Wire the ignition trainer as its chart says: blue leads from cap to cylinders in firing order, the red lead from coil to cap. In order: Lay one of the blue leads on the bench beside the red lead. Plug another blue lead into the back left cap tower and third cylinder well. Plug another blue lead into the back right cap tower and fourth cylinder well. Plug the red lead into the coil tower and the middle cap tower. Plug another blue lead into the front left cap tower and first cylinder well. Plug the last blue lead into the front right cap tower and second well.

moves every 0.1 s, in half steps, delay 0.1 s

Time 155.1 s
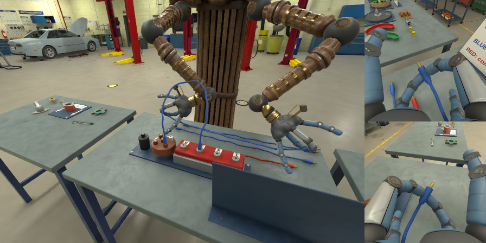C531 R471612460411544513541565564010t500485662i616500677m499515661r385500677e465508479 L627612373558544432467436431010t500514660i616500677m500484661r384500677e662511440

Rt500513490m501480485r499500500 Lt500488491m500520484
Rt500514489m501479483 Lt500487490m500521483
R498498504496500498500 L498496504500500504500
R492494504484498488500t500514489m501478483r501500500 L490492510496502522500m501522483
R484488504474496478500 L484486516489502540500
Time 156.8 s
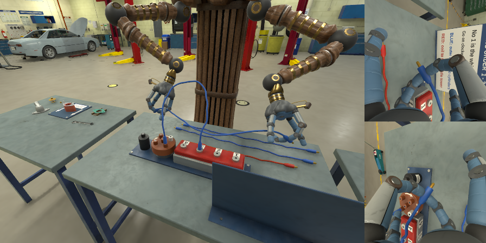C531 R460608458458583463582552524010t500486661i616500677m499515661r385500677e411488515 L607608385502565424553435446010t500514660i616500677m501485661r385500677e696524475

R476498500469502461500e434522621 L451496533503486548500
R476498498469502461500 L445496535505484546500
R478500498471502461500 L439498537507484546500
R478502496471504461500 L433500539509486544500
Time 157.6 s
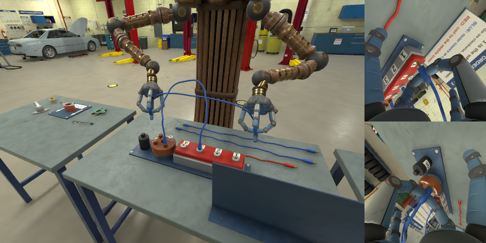C531 R454607454499572430599508508010t500486662i616500677m499515661r385500677e391504566 L577607402475565428591490459010t500514661i616500677m502485661r385500677e689554496

R516504486492500492500 L387506554502500508500
R514502488 L387504552502500504500e406568490
R520504480498500498500 L389502552500500504500e400568496
R529506467500500498500 L393502550500500504500t500486490m500522482e402560498
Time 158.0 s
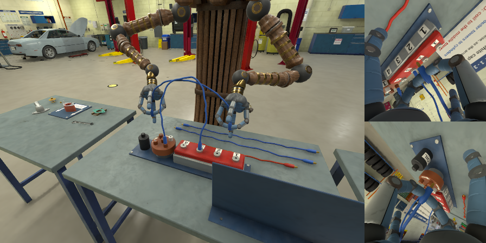C531 R457608450504567426600502507010t500485662i616500677m499515661r385500677e392512570 L551608413471564429592498460010t500514661i616500677m500485661r385500677e671569495

R529508449502500498500 L401502546e404550500
R525508434504500498500 L411500542e410542506
R517508428506500500500 L427500535
R511510426508500502500 L443500527500500502500
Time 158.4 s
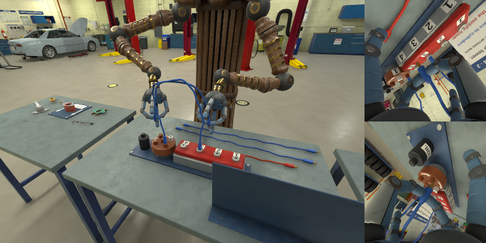C531 R463611439505568427600500507010t500485662i616500677m499515661r384500677e395514557 L529609423470564430592499460010t500514661i616500677m500485661r385501677e651581495

R509508422510500502500 L456498523
R509508422510500500500 L464498519
R509506422508500500500 L466498517
R507506426508500502500e542466409 L468498515
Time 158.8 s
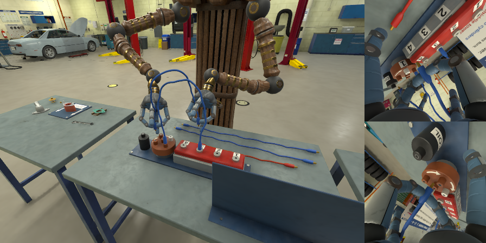C531 R464614422505573432600500507010t500485662i616500677m499515661r384500677e401509537 L518609428470564430592500461010t500514661i616500677m500485661r385501677e639585497

R507504446506500502500 L476498514
R505500468504500502500 L488498508
R502498490
R502498500
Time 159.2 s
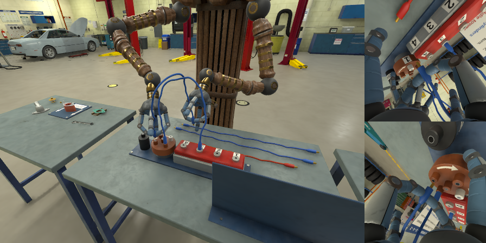C531 R465615409505576436600500507010t500485662i616500677m499515661r384500677e408503522 L512609430470564430592500460010t500514661i616500677m500485661r385501677e633588499

hold
R502498502
hold
hold
hold
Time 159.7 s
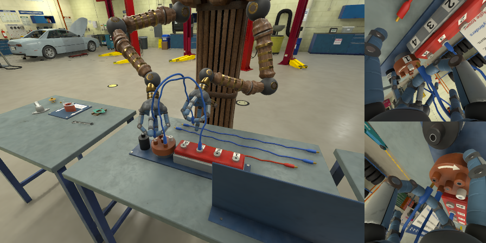C531 R465615409504576436600500507010t500485662i616500677m499515661r384500677e408503522 L512609431469564430592500460010t500514661i616500677m500485661r385501677e633587499

R504498502 L506500500
hold
L504498502
hold
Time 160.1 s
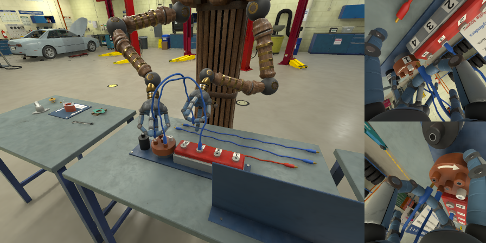C531 R466615409504576436600500507010t500485662i616500677m499515661r384500677e408503522 L512609430469564430592500460010t500514661i616500677m500485661r385501677e634587499

hold
hold
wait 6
R504500498500502502500
R504504496498504504500
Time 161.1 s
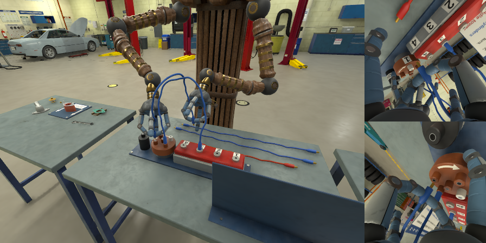C531 R466615409504576436600500507010t500485662i616500677m499515661r384500677e408503522 L512609430469564430592500460010t500514661i616500677m500485661r385501677e634587499

R504508496498504504500
R502510498498504504500
R502508500
R502508502
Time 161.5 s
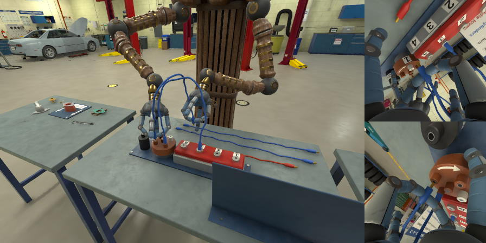C531 R466617408501576435600503505010t500485662i618499676m499515661r384500677e409506521 L512609431469564430592500460010t500514661i616500677m500485661r385501677e634587499

R502506504
R502506508
R504504510
R504504510
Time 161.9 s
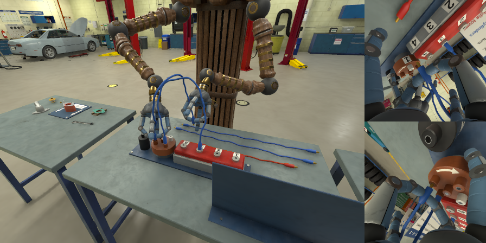C531 R466619409500576435600504504010t500485662i617499676m499515661r384500677e409508521 L512609430469564430592500460010t500514661i616500677m500485661r385501677e634587499

hold
hold
hold
hold
R504504506t500519484m502474478
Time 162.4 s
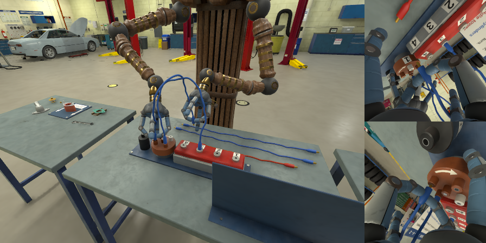C531 R466619409500576434600504504010t500485662i616500677m498515661r384500677e409509522 L512609430469564430592500460010t500514661i616500677m500485661r385501677e634587499

R504508508t500520483m502473476
R504514508
R504518506
R504518506
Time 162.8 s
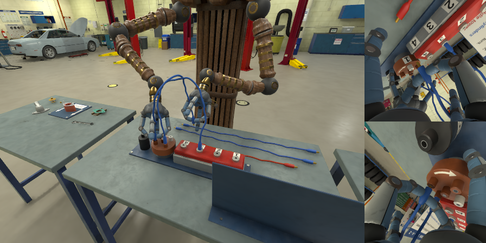C531 R466620410500575434600504504009t500485662i616500677m498515660r384500677e409510523 L512609430469564430592500460010t500514661i616500677m500485661r385501677e634587499

R506522506
R506528506
R506526502
hold
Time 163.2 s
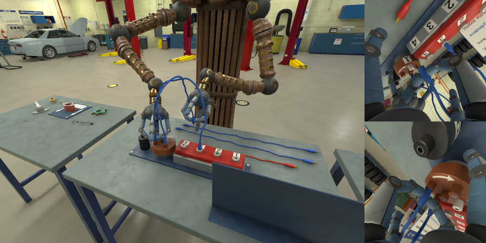C531 R465622410500575434600504504009t500485661i616500677m496514659r384500677e409512523 L512609431469564430592500460010t500514661i616500677m500485661r385501677e634587499

R508520504
hold
hold
R508516504
R508508504
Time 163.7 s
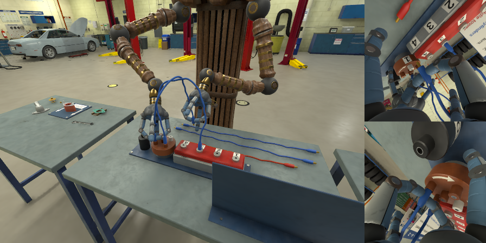C531 R465623410500575434600504504009t500485661i616500677m495514659r384500677e409512523 L512609431469564430592500460010t500514661i616500677m500485661r385501677e634587499

R508498504
R508494504
R508492502
hold
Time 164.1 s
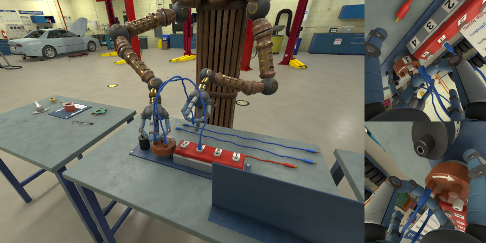C531 R465622410500576435600504504009t500485662i616500677m496514660r384500677e409511523 L512609430469564430592500460010t500514661i616500677m500485661r385501677e634587499

hold
hold
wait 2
R502498502
hold
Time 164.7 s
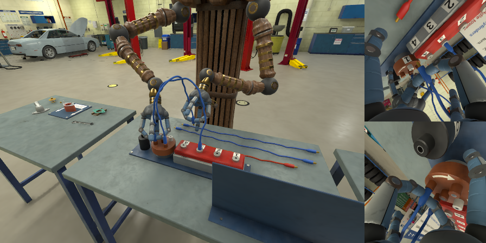C531 R465622410500576434600503504009t500485662i616500677m496514660r384500677e409511523 L512609430469564430592500460010t500514661i616500677m500485661r385501677e634587499

hold
hold
R504496502t500518484i501500499m503474478r499500499
R506496502t500510491i511500494m503484488r488500494
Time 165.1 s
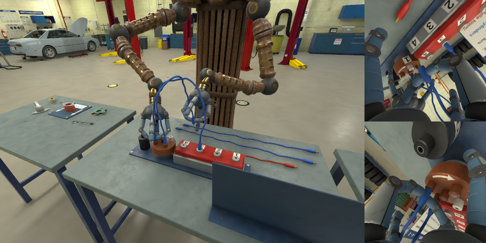C531 R465622410500576434600503504009t500486662i616500677m496514660r384500677e409511523 L512609430469564430592500460010t500514661i616500677m500485661r385501677e634587499

R506494504t500498498i520500488m503500498r479500488
Rt500492501i527500483m503508503r476500485
R504496502t500492501m504510503r478500484
Rt500493501i512500491m503510503r482501485
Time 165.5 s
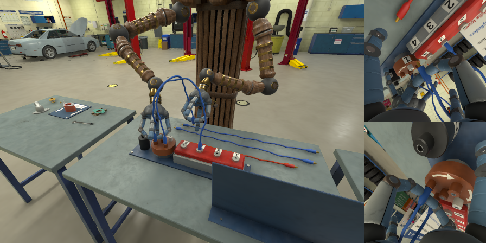C531 R466621410500576435600503504017t500480662i639500664m499518661r364500665e409511523 L512609430469564430592500460010t500514661i616500677m500485661r385501677e634587499

Rt500498500i504500496m501504501r486501488
Rr491501491
Ri501500499m499499500r495500495
Rt500501500i504500496r499500499
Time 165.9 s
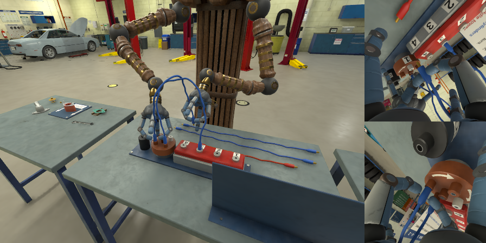C531 R466621410500576435600503504028t500476663i642500661m501524663r348500652e409511523 L512609430469564430592500460010t500514661i616500677m500485661r385501677e634587499

R500498502r500500501 L498500494500500498500
R500496504i504500496m500499500r503500503 L492504478504500498500
R498494512i504500496r504500504 L483506462506500496500
R497490528r504500504 L477510448508500496500
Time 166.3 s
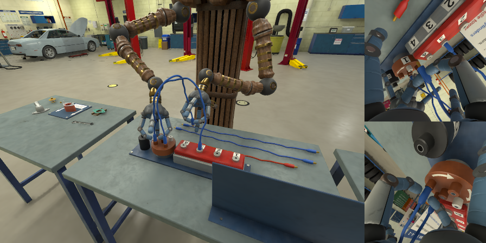C531 R466621411500576435600503504026t500477663i643500660m500523663r350500653e409511523 L511610427470566431592500461010t500514661i616500677m500485661r385501677e632588499

R493486546 L475512442510500496500
R483488570 L475510438510500496500
R472492589 L475508440510500496500
R468498605504500500500 L475508438510500496500
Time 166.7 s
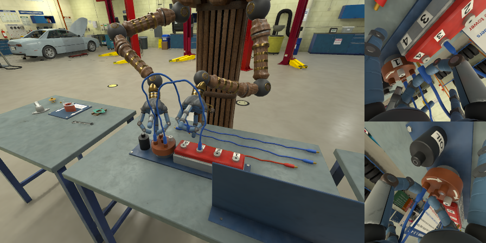C531 R462619423500576435600503504026t500477663i643500660m500523663r354500658e404510532 L505613414473572436592499461010t500514661i616500677m500485661r385501677e620588494

R470504617510500500500e467474565 L473508433510500496500
R478510622516500502500e473460547 L477506444508500498500
R490514620522500502500r498500498e481454528 L485502460506502500500
R496512594520500500500r499500499e490464514 L496500480502502500500
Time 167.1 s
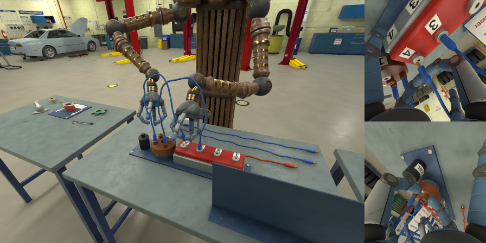C531 R456621449499581441600504504026t500477663i643500660m500523663r354500658e396505548 L499616401476578442592499461010t500514661i616500677m500485661r385501677e613580479

R499508562514500500500e496474502 L502496494
R501504530
R500500510 L502498500
hold
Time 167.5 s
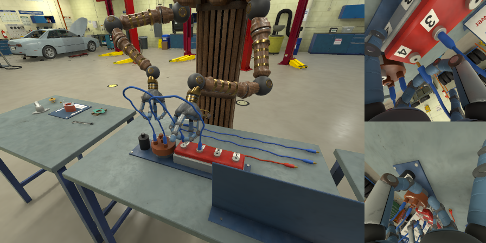C531 R456622460499585448600503504026t500477663i643500660m500523663r355500659e393500552 L499615399476578442592500461010t500514661i616500677m500485661r385501677e613579476

hold
hold
hold
R504498500 L504498502
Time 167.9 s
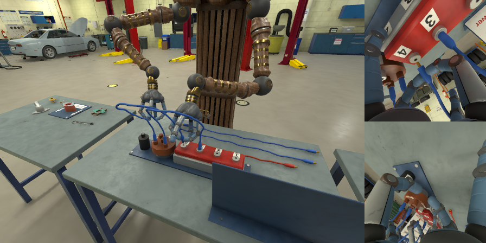C531 R455623460499586448600503504026t500477663i643500660m500523663r355500659e393500552 L499616399475578442592500461010t500514661i616500677m500485661r385501677e612579476

R506498498 L506498502
hold
hold
hold
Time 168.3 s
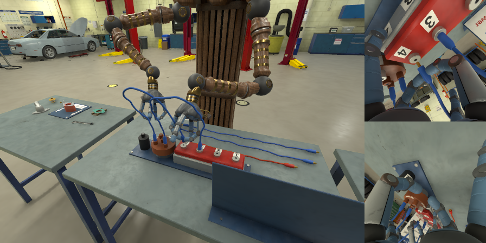C531 R456623460499586448600503505026t500477663i643500660m500523663r355500659e394500551 L499616399475578442592500460010t500514661i616500677m500485661r385501677e613579476

hold
hold
hold
hold
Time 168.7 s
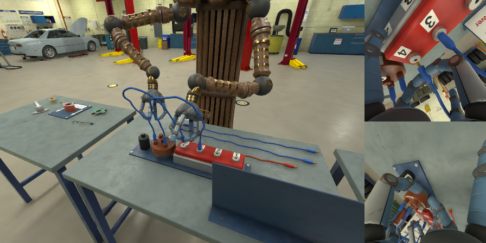C531 R456623460499586448600503505026t500477663i643500660m500523663r355500659e394500551 L499616399475578442592500460010t500514661i616500677m500485661r385501677e613579476

hold
hold
L500500500
L498506498
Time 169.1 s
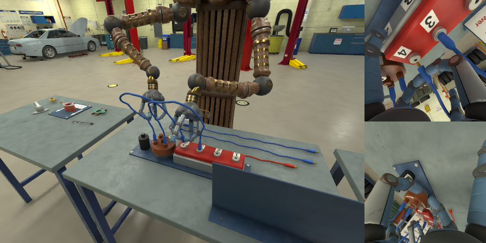C531 R456623460499586448600503505026t500477663i643500660m500523663r355500659e394500551 L499616399475578442592500461010t500514662i616500677m500485661r385501677e613579476

R502498502 L496510498498498500500
L498510500
L502508504
L504508504
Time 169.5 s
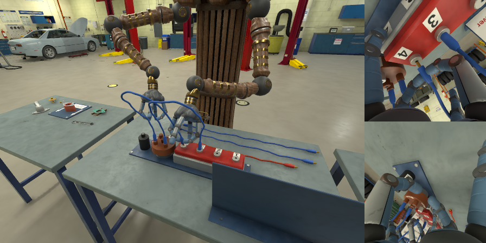C531 R456623460499586448600503505026t500477663i643500660m500523663r355500659e394500551 L498618399476577441592499461010t500514662i616500676m500485661r385501677e612579476

L506506506
L506504508
L506504510
L504504508
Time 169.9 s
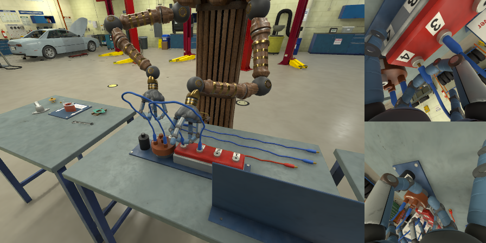C531 R456623460499586448600503505026t500477663i643500660m500523663r355500659e394500551 L498619400476577441592499461010t500514662i616500676m499485661r385501677e612580478

hold
L502502506
hold
hold
